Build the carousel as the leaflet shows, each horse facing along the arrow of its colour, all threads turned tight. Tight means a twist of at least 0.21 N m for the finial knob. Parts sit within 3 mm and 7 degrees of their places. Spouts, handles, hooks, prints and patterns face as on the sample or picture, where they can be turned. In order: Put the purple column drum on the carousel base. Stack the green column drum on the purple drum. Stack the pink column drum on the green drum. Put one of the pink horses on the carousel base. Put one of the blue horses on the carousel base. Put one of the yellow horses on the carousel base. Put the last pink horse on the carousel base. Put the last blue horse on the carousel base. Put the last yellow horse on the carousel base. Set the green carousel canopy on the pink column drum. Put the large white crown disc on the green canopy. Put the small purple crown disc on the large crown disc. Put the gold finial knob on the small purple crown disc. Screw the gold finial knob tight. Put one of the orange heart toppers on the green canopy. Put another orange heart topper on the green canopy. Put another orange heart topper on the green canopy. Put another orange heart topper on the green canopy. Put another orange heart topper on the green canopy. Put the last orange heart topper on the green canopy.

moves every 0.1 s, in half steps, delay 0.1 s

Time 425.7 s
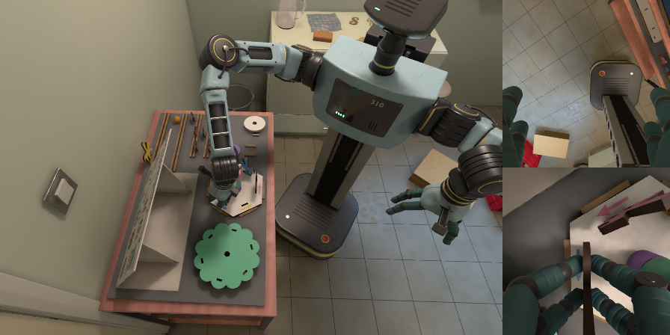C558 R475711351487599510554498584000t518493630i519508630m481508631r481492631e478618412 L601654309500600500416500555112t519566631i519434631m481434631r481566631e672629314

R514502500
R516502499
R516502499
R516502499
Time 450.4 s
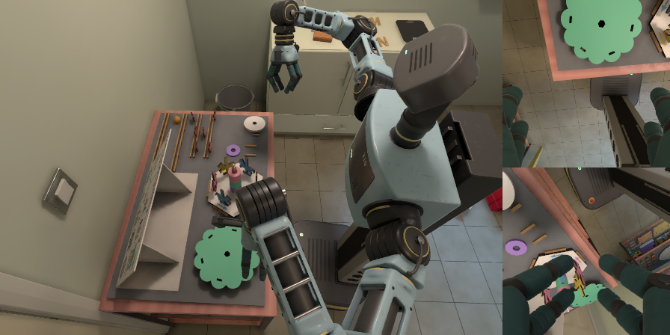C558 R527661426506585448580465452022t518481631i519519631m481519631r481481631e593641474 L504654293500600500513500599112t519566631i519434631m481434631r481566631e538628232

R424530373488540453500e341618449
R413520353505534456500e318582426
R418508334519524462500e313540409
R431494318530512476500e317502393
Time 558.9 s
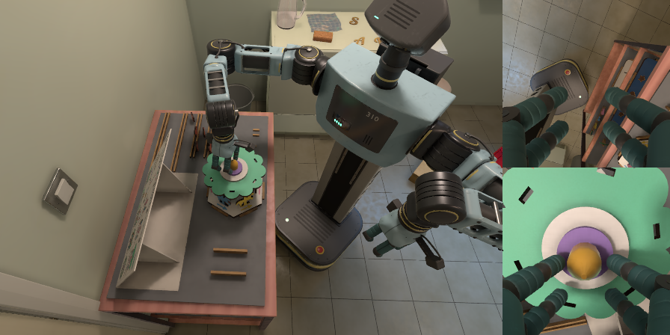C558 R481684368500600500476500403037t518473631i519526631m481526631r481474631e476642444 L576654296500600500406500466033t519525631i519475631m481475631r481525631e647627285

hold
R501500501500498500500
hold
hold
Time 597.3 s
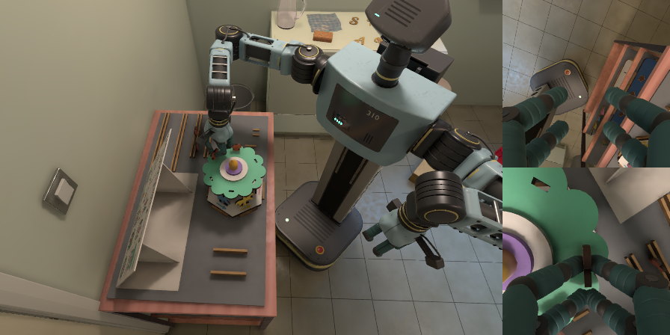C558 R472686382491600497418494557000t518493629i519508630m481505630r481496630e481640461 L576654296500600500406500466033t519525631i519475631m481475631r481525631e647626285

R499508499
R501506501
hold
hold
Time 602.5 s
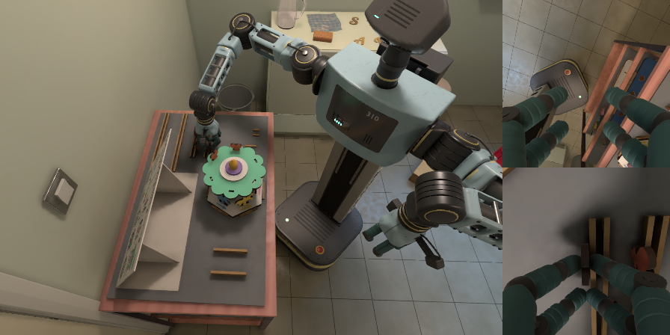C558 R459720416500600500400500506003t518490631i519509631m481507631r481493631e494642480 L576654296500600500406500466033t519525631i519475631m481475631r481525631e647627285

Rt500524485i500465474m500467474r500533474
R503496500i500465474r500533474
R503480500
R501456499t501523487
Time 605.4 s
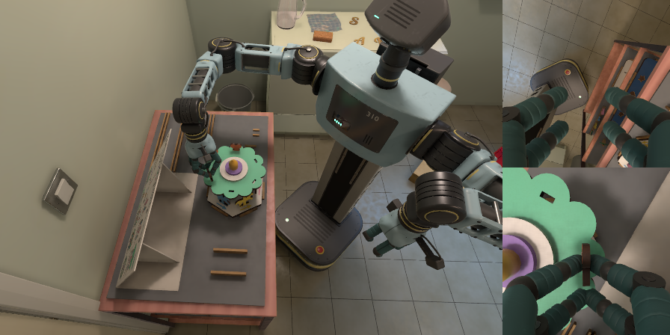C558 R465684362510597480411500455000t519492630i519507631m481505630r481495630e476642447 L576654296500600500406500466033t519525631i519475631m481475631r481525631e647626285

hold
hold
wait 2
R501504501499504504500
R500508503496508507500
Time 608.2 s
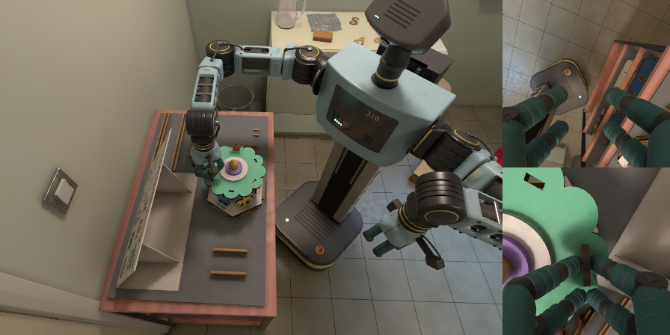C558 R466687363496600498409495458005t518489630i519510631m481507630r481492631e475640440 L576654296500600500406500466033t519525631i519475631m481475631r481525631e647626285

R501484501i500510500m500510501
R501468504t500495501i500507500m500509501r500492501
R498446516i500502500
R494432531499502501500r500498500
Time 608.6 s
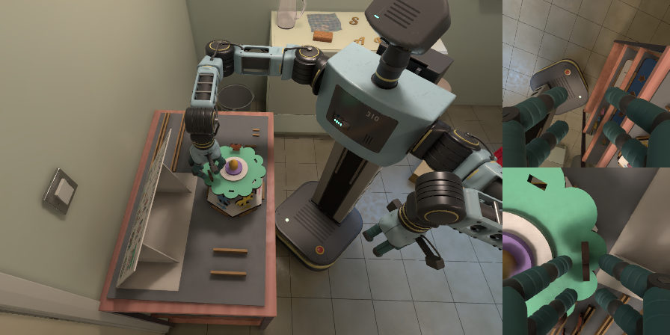C558 R466684363496600498409495458023t518480631i519519631m481517631r481483631e475640440 L576654296500600500406500466033t519525631i519475631m481475631r481525631e647626285

R488438559500506503500
R483456586499512504500r500499500
R477482611499514504500
R473502627499518504500
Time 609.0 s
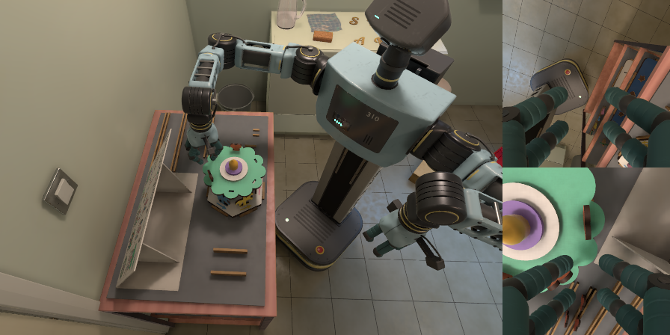C558 R464675372494600497408493461022t518481631i519519631m481518631r481482631e476637446 L576654296500600500406500466033t519525631i519475631m481475631r481525631e647626285

R474528631500518506500
R473548630500520506500
R474570628500520506500
R473584627500520506500
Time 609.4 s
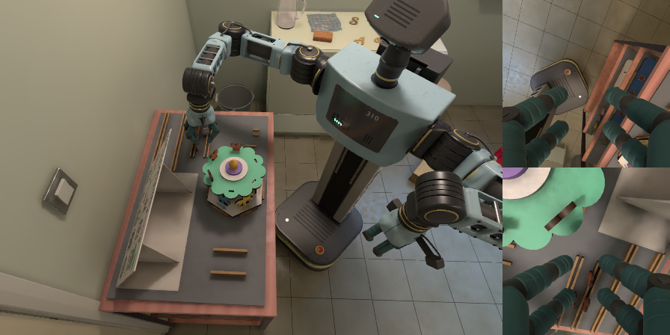C558 R459680393490599496405490471022t518481631i519519631m481519631r481481631e483639465 L576654296500600500406500466033t519525631i519475631m481475631r481525631e647626285

R474592628499518507500
R476596627499518507500
R477590620500516506500e571498573
R480580609501514504500e560498553
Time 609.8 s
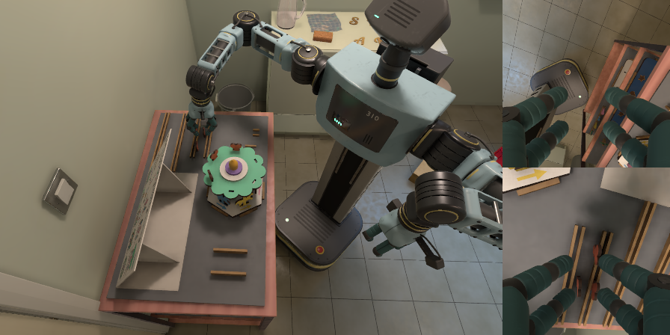C558 R454695413487599496403486481022t518481631i519519631m481519631r481481631e495640482 L576654296500600500406500466033t519525631i519475631m481475631r481525631e647626285

R485562585501510504500e548500540
R489546561
R494526537500504503500
hold
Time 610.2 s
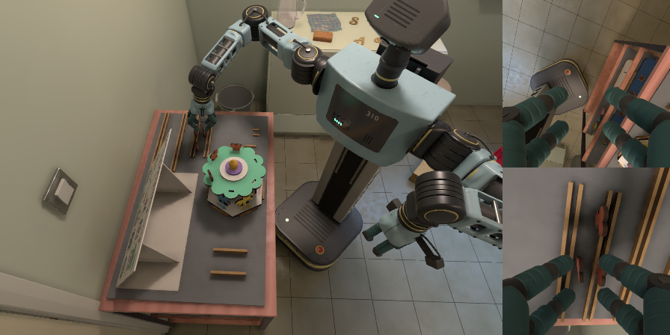C558 R451705426485599497402485486022t518481631i519519631m481519631r481481631e504640489 L576654296500600500406500466033t519525631i519475631m481475631r481525631e647626285

hold
hold
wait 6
R501504510t501502499i500497499m500496499r500504499
R500514520t501509497i500488496m500487495r500513495
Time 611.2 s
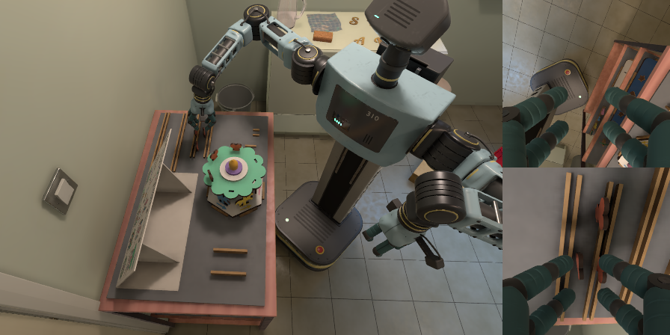C558 R451706428484599498402484487022t518481631i519519631m481519631r481481631e505640490 L576654296500600500406500466033t519525631i519475631m481475631r481525631e647626285

R497528537t500503499i500495499m500494498r500506498
R495540547t500509497i500487495m500486495r500514495
R498552541t500499501i500500501m500501501r500499501
R500558525t500505499i500493498m500493498r500507498
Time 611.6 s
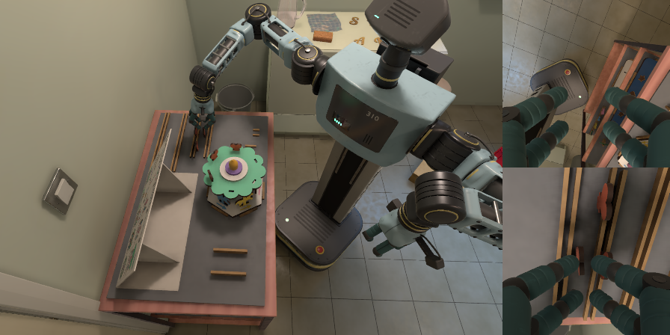C558 R450710432484599498402484487009t519486629i519511629m481510628r481490628e507639491 L576654296500600500406500466033t519525631i519475631m481475631r481525631e647626285

R501554513t500495502i500508503m500509503r500491503
R501542504t500496502i500507503m500508503r500492503
R501526501
R503512500
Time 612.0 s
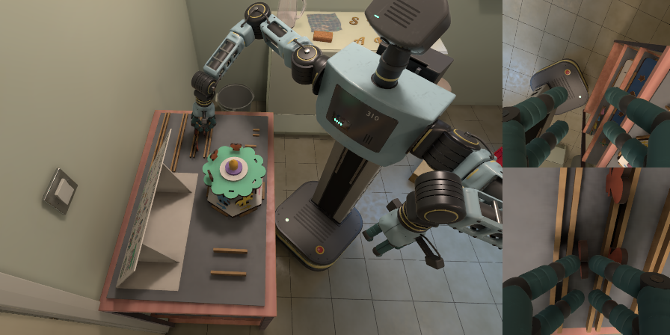C558 R450718436484599498402484487010t519486630i519512630m481512630r481488630e507639491 L576654296500600500406500466033t519525631i519475631m481475631r481525631e647626285

hold
hold
hold
hold
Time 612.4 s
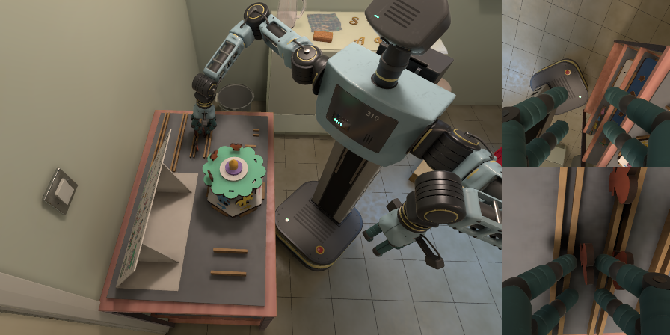C558 R450720436484599498402484487016t519484631i519516631m481516631r481484631e506639491 L576654296500600500406500466033t519525631i519475631m481475631r481525631e647626285

hold
hold
hold
hold
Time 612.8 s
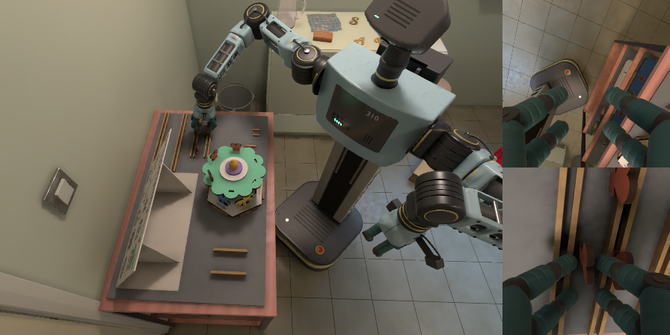C558 R450720436484599498402484487016t519484631i519516631m481516631r481484631e506639491 L576654296500600500406500466033t519525631i519475631m481475631r481525631e647626285

hold
hold
hold
hold
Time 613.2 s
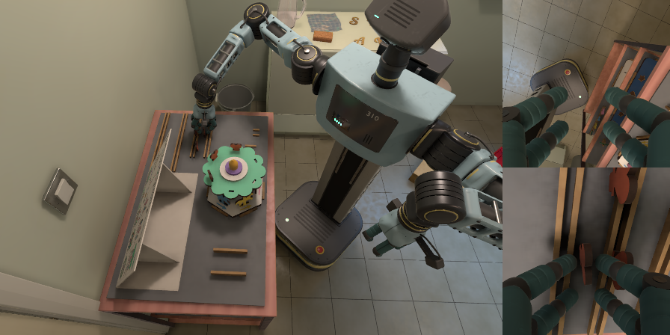C558 R450720436484599498402484487016t519484631i519516631m481516631r481484631e506639491 L576654296500600500406500466033t519525631i519475631m481475631r481525631e647626285

hold
hold
hold
hold
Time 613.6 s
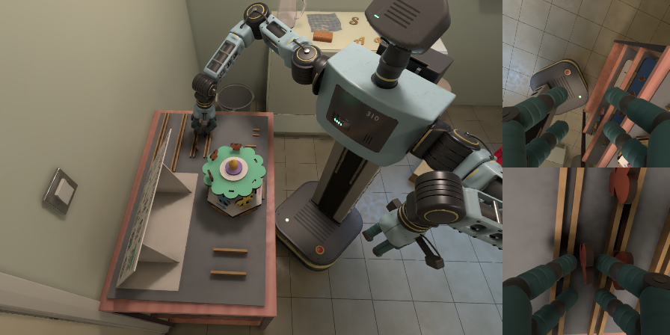C558 R450720436484599498402484487016t519484631i519516631m481516631r481484631e506639491 L576654296500600500406500466033t519525631i519475631m481475631r481525631e647626285

hold
hold
hold
hold
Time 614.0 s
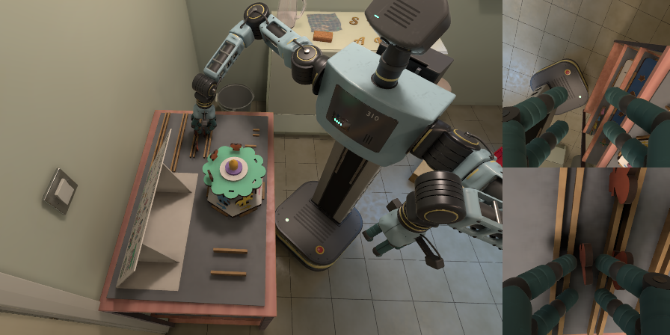C558 R450720436484599498402484487016t519484631i519516631m481516631r481484631e506639491 L576654296500600500406500466033t519525631i519475631m481475631r481525631e647626285

hold
hold
hold
hold
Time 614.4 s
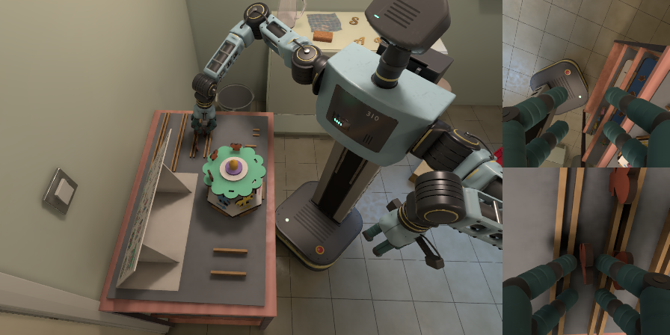C558 R450720436484599498402484487016t519484631i519516631m481516631r481484631e506639491 L576654296500600500406500466033t519525631i519475631m481475631r481525631e647626285

hold
hold
Rt500505500i500495500m500495500r500505500
R503500500
Rt500505500i500495500m500495500r500505500
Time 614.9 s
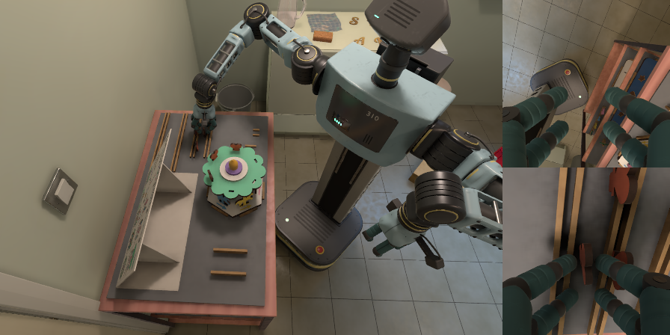C558 R450720436484599498402484487015t519485631i519515631m481515631r481485631e506639491 L576654296500600500406500466033t519525631i519475631m481475631r481525631e647626285

Rt500505500i500495500m500495500r500505500
Rt500505500i500495500m500495500r500505500
Rt500505500i500495500m500495500r500505500
Rt500500499i500500499m500495500r500505500
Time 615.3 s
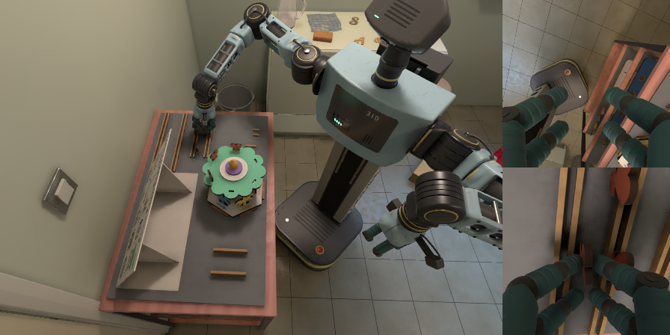C558 R450720436484599498402484487004t519491632i519510632m481509631r481491631e506639491 L576654296500600500406500466033t519525631i519475631m481475631r481525631e647626285

R501500501t500510495i500484492m500487493r500513493
Rt500519489i500471482m500475483r500525483
Rt500525484i500463473m500466473r500534473
Rt500524485i500464474m500468475r500532475
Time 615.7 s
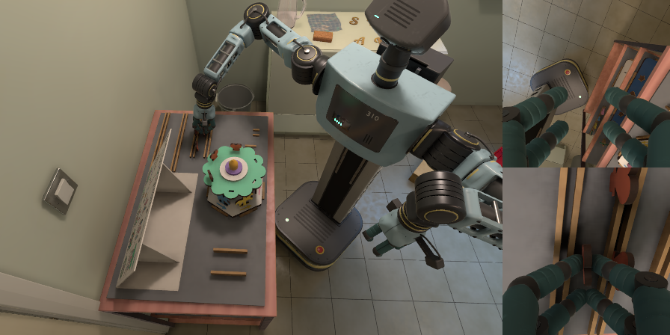C558 R450720436484599497402484487000t519492631i519509631m481505630r481495630e506639491 L576654296500600500406500466033t519525631i519475631m481475631r481525631e647626285

R503496500
R503480500t500523486
R503460497
R506432486500502500500e508504506
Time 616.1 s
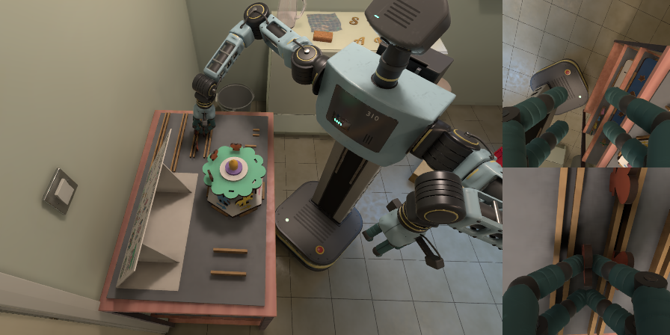C558 R450720436484599497402484487000t519493630i519509631m481505630r481495630e507639491 L576654296500600500406500466033t519525631i519475631m481475631r481525631e647626285

R513412470499504499500
R523402444497510497500
R535400421496514496500
R545398400494520494500
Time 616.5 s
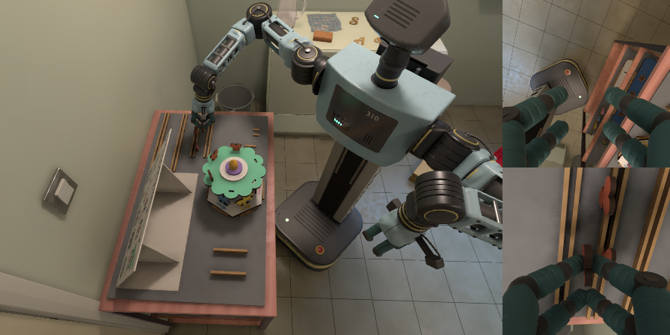C558 R452708431485599497402484490000t519493630i519509631m481505630r481495630e508639492 L576654296500600500406500466033t519525631i519475631m481475631r481525631e647626285

R551398389494524494500
R558396385492526494500
R564396385490528493500
R569396388489530494500
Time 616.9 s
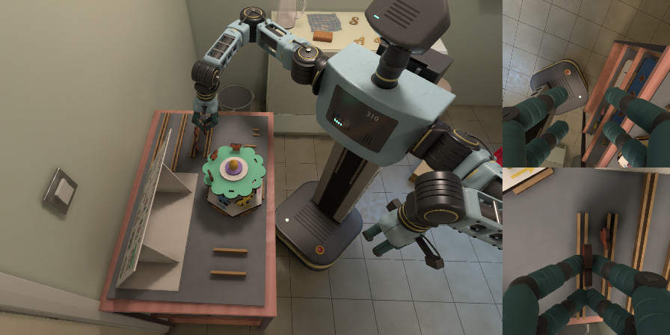C558 R459691415487599496401487502000t519493630i519509631m481505630r481495630e500640486 L576654296500600500406500466033t519525631i519475631m481475631r481525631e647626285

R572400391489530494500
R578410391489532494500
R583422391487532493500e439480406
R590438389486534494500e445474403
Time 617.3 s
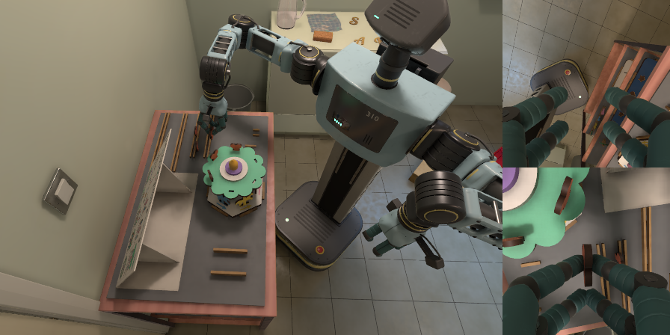C558 R469675397488599492402490519000t519493630i519509631m481505630r481495630e489639474 L576654296500600500406500466033t519525631i519475631m481475631r481525631e647626285

R596452389486534494500
R602470392486534497500
R604488398486532497500
R601516409486528497500
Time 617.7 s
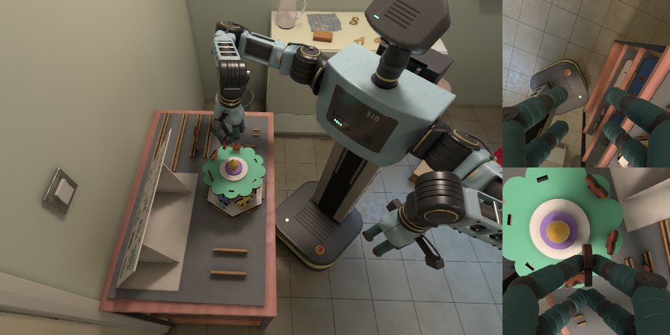C558 R484667379489599487408494538000t519493630i519509631m481505630r481495630e480635458 L576654296500600500406500466033t519525631i519475631m481475631r481525631e647626285

R597542419489524497500
R586570433490520496500
R573584446492516497500
R551582464
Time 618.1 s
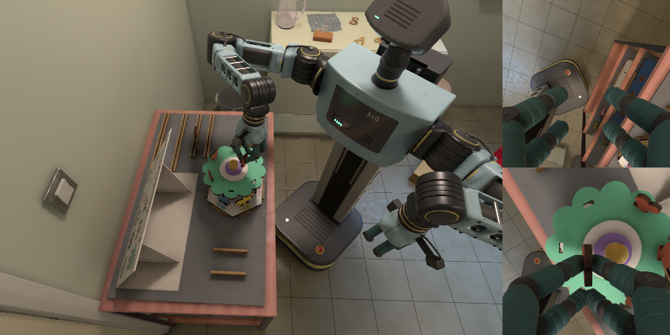C558 R499671364487598483414498551000t519493630i519509631m481505630r481495630e476635442 L576654296500600500406500466033t519525631i519475631m481475631r481525631e647626285

R533568479
R518544490
R510522499
Rt500522487i500464473
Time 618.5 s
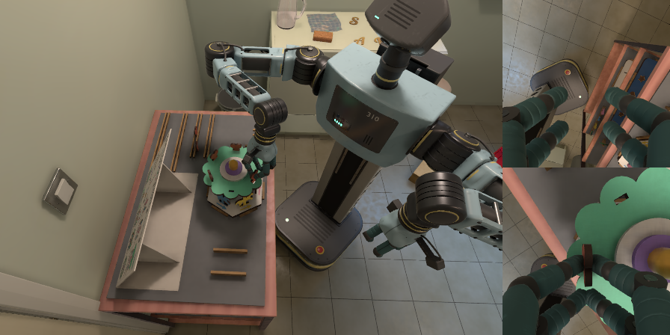C558 R505683359487598482416499555000t519493630i519509631m481505630r481495630e475639436 L576654296500600500406500466033t519525631i519475631m481475631r481525631e647626285

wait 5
R500500503
hold
hold
R500502503501502504500
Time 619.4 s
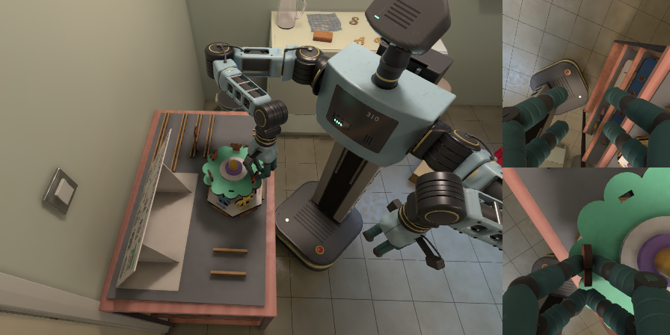C558 R506684359488597481416500555000t519493630i519508631m481505630r481495630e475639436 L576654296500600500406500466033t519525631i519475631m481475631r481525631e647626285

R501506501506504511500
R503510500508504514500e499488470
R503510500e500494475
R501508504e502496487
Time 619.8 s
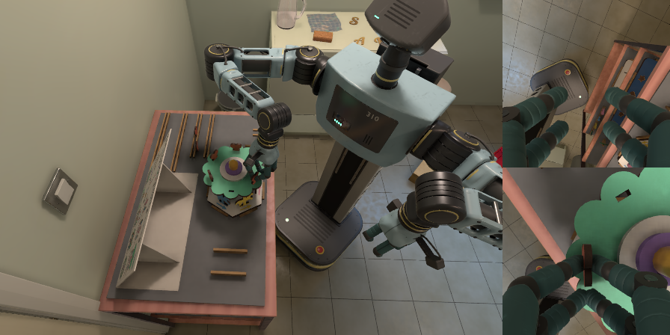C558 R506685359482597484417494556000t519493630i519508631m481505630r481495630e475639433 L576654296500600500406500466033t519525631i519475631m481475631r481525631e647626285

R501504510
R501502516
R501502518
R501502516501500499500
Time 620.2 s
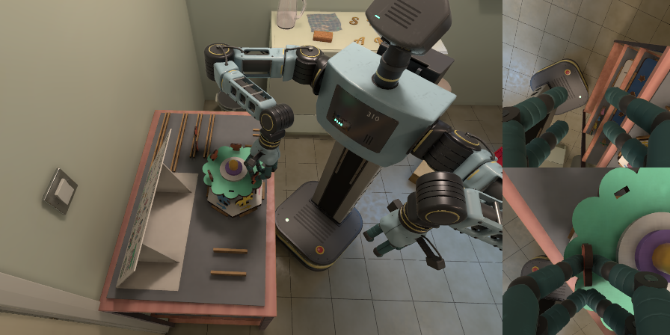C558 R506686360481597485418492556000t519493630i519508631m481505630r481495630e475638433 L577654296500600500406500466033t519525631i519475631m481475631r481525631e647626285

R499502507513500490500
R496498496526500483500
R496498490531500481500
R496502490530500482500
